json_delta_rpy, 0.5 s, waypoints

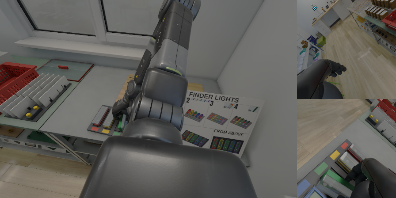R 190 -411 54, -12 4 -99, 99 11 -11, 15, tips 16 26 124, 16 67 125, 7 45 63, -10 43 56, -22 42 51. L 517 139 524, 0 0 -100, -100 0 0, 96, tips 15 12 123, 21 -106 124, 4 -106 125, -13 -107 122, -28 -104 102. Base. Head -81 47. Camera 23 -81 602, 7 -67 -74, -99 -15 4

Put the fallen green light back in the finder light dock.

{"right": {"position": {"x": -6.1, "y": -51.6, "z": 44.7}, "rotation": {"roll": -1.6, "pitch": 8.1, "yaw": -2.2}, "grip": 0.00, "thumb": {"thumb_x": 1.4, "thumb_y": 16.0, "thumb_z": -4.1}, "index": {"index_x": 1.9, "index_y": -14.7, "index_z": -4.1}, "middle": {"middle_x": 0.0, "middle_y": 0.0, "middle_z": -0.1}, "ring": {"ring_x": -0.2, "ring_y": 0.3, "ring_z": -0.2}, "little": {"little_x": 0.4, "little_y": 0.0, "little_z": 0.0}}, "left": {"position": {"x": -0.8, "y": 0.6, "z": 0.2}, "rotation": {"roll": -0.1, "pitch": 0.1, "yaw": 0.1}}, "base": {"forward": 0.1, "left": 0.1, "turn_left": 0.0}}
